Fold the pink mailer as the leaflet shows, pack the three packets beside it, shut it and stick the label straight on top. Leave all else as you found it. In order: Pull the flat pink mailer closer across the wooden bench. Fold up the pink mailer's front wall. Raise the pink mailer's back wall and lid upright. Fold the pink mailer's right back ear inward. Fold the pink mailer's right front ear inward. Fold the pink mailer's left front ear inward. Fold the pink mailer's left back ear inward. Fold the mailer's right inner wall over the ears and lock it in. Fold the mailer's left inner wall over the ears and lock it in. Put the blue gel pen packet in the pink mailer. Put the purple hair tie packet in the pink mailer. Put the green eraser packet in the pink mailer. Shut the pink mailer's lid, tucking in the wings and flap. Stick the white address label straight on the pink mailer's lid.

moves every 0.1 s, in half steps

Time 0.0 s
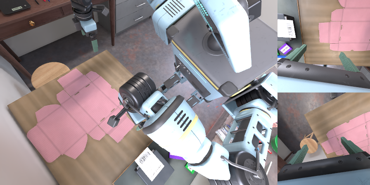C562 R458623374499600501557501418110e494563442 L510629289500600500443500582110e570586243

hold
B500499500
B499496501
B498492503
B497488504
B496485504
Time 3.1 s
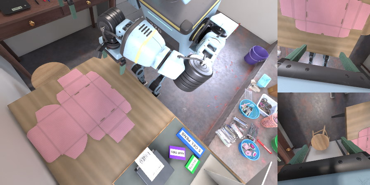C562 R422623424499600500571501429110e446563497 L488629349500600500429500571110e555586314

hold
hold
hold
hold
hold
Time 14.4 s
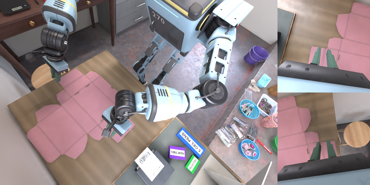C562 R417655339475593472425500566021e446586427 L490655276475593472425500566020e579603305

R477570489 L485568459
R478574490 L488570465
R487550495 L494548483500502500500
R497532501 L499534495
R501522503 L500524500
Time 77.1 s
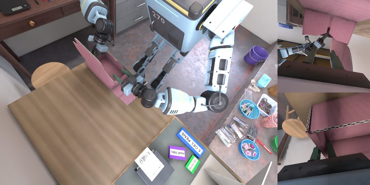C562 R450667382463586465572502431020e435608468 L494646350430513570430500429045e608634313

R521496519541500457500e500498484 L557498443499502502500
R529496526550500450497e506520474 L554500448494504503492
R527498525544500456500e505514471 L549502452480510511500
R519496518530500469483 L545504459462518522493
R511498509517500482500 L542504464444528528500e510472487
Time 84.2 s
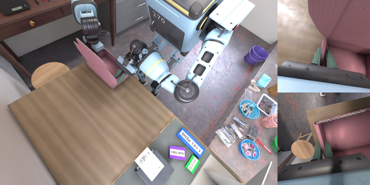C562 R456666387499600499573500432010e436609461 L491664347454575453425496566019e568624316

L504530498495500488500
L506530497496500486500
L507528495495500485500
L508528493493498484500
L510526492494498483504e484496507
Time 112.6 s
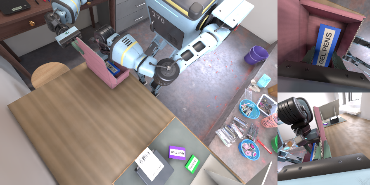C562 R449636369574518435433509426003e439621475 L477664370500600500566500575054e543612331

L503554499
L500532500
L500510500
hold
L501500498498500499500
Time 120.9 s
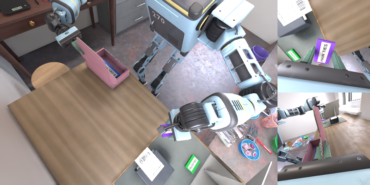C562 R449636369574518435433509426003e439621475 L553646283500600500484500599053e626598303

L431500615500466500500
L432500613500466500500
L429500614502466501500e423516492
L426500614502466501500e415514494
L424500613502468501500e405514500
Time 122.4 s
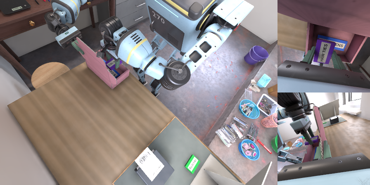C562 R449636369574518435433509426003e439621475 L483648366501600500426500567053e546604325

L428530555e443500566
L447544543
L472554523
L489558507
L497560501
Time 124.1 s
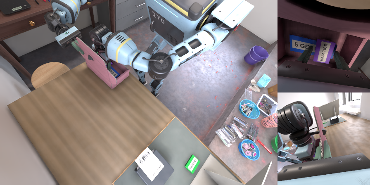C562 R449636369574518435433509426003e439621475 L471668376500600500425500566071e537612339

L500478500
L501456498
L500432500e496460491
L508426493
L524438482
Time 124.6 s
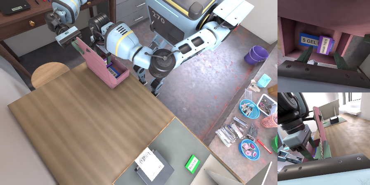C562 R449636369574518435433509426003e439621475 L472652375500600500425500566071e537605336

L548458465
L567472449
L582486435e573500422
L595494426e589502420
L601496418501500498500e600504424
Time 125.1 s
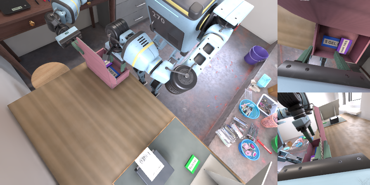C562 R449636369574518435433509426003e439621475 L494647359499600499425500566071e554604318

L603498414e608502431
L602500413e614500439
L601500411e624496447
L599500410
L596502410
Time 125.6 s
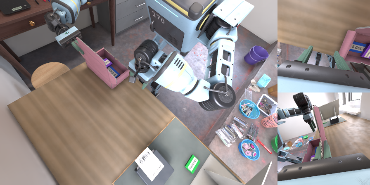C562 R449636369574518435433509426003e439621475 L522646335499600500425500566071e586604303

L593502408
L591500407
L589500404
L585502402
L585502399e598476515
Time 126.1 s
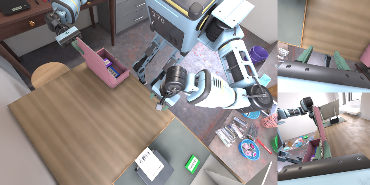C562 R449636369574518435433509426003e439621475 L544646312499600500425499566071e620601302

L583502398499502497500e587474518
L579502396
L579504393
L576504394
L574504393
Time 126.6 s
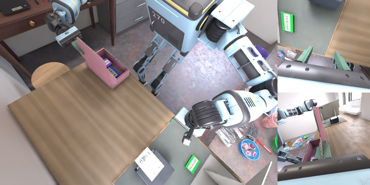C562 R449636369574518435433509426003e439621475 L568647280500600500426500567071e639596307

L574504390
L571506386
L567506386498502499497
L565506385e477498489
L549506413
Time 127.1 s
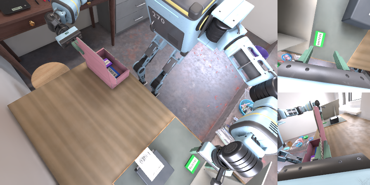C562 R449636369574518435433509426003e439621475 L588649249500600500426499567068e639595307

L521502459
L502500492
hold
hold
hold
hold
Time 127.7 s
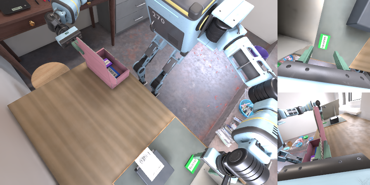C562 R449636369574518435433509426003e439621475 L589649247500600500426500567068e637595306

hold
L498528496
L496556491500502500497
L496566491
L498562496
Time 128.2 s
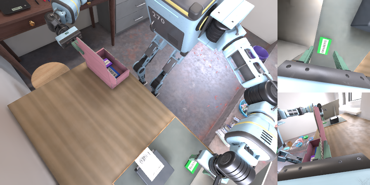C562 R449636369574518435433509426003e439621475 L588658245500600500427500568065e635598306

L500560500500500500500
L500552500500500500495
L498534499
L500514500500500500495
hold
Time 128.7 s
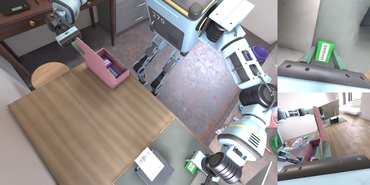C562 R449636369574518435433509426003e439621475 L588670245500600500427500568055e633602306

L500500500500500500495
hold
L500500500500500500495
hold
L500498500500500500495
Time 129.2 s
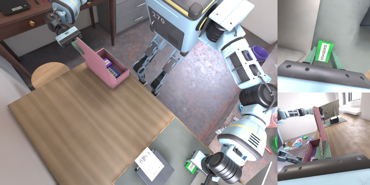C562 R449636369574518435433509426003e439621475 L588670245500600500427500568045e633602306

hold
L500500500500500500495
L500500500500500500504
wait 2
L500462500
L500426500
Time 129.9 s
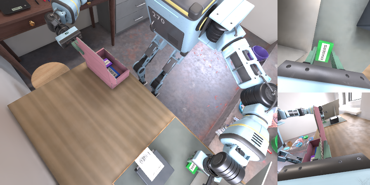C562 R449636369574518435433509426003e439621475 L588664245500600500427500568044e634601306

L499418502
L494432506e504472498
L485446517e510478503
L474460536
L454470563
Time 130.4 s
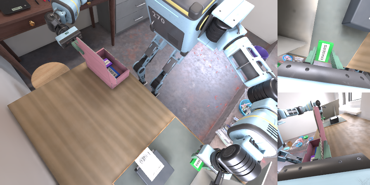C562 R449636369574518435433509426003e439621475 L584649251500600500427500568044e636596306

L438478586500498500500
L430488600
L427496605
L425500609e485502494
L425500612e476502490
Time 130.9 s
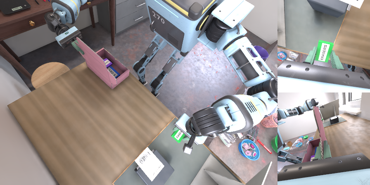C562 R449636369574518435433509426003e439621475 L564646279501600499426501567044e636596306

L424500613501498503500e463508488
L422500614e449512484
L423500612
L421500611
L418500609
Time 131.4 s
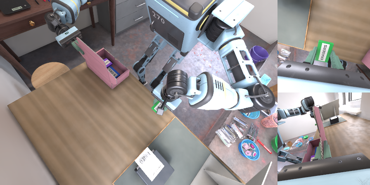C562 R449636369574518435433509426003e439621475 L543646310500600499426501567044e621600302

L416500608502498501500e397516491
L414500603e388512497
L411498601e380512507
L407500596e373514519
L400500592e372510529
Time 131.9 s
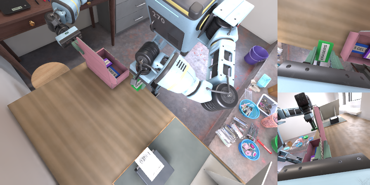C562 R449636369574518435433509426003e439621475 L518646337501600500425500566044e589604302

L396504587e372508541
L394506582e377504551
L402510577e393504556
L409514572e407504559
L429530558
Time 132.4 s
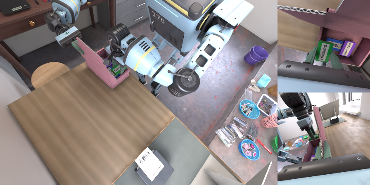C562 R449636369574518435433509426003e439621475 L491649359501600500425501566044e556605316

L449546544
L471554525
L489558507
L497560501
L500556500
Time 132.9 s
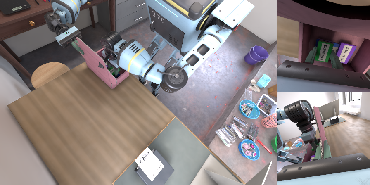C562 R449636369574518435433509426003e439621475 L485663363500600500425500566044e550612324

L503534499
L501510498
hold
L500500500
L500500500500500500518
hold
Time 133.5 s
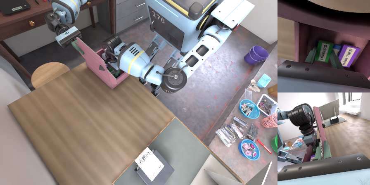C562 R449636369574518435433509426003e439621475 L485668363500600500425500566044e551615324

hold
hold
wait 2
L500498500
L500484500
L500464500e495476493
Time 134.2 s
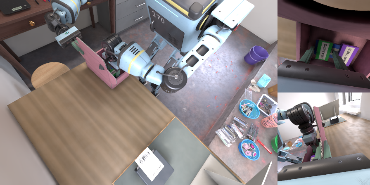C562 R449636369574518435433509426003e439621475 L485665363500600500425500566062e551614324

L500440500
L504424498503498499500
L515432486514486499500
L532452470531472499500
L544464456548460500500
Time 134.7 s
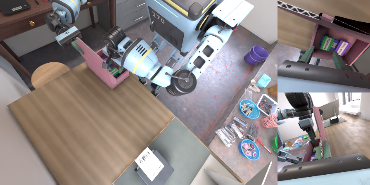C562 R449636369574518435433509426003e439621475 L490649359498599516416490554062e556609318

L550468450557450501500
L545472455560448500500e611536456
L536476458560448500500e604534468
L528478461560448500500
L522482462560448500500
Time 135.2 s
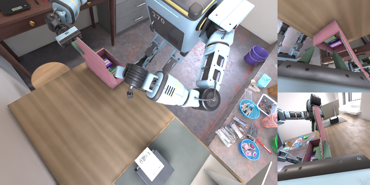C562 R449636369574518435433509426003e439621475 L501641347477575562404474496062e585619307

L518484462558450499500
L513486461558450499489
L504486458557450501500
L495486453557450501472
L478486439559448502500
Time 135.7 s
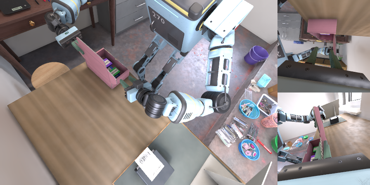C562 R449636369574518435433509426003e439621475 L502636335442535574420492441030e606629310

L460490426557450501483
L451496434539466500500
L446500457516486500503
L448502490e453498501
L456502520500498500512e465498500
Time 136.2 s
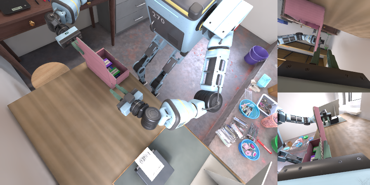C562 R449636369574518435433509426003e439621475 L489636323427517566434508425030e601635313

L474498529
L492498530499500502521
L504498537
L505498547500500500515
L487496557
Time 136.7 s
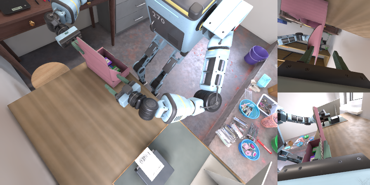C562 R449636369575518436434509425003e439621474 L487635333427517566434508425063e601636314

L467498564500500500483
L457498558
L460500541498500499464
L472500523
L485500510500500500467
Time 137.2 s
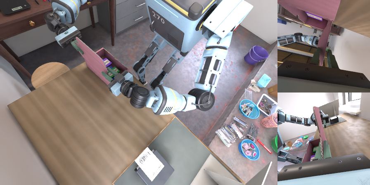C562 R448636369574518435433509426003e439621475 L478635344427518566434508425018e594637316

L493500505
hold
hold
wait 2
R504500498500500500510
R504500498500500500508
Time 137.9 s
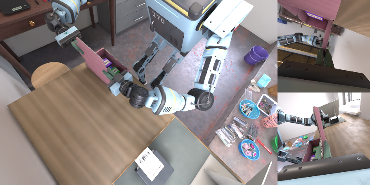C562 R448636369574518435433509426003e439621475 L478635344428517567433508426006e593637316

hold
hold
R499500502500500500509
hold
hold
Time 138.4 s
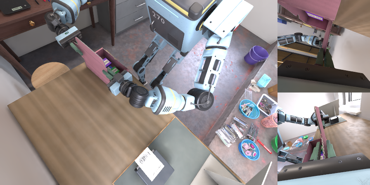C562 R449636369574518435433509426019e439621475 L478635345427517567434508426006e593637316

hold
R490500508
R472500523
R452500542500498500497
R433500558499498502500
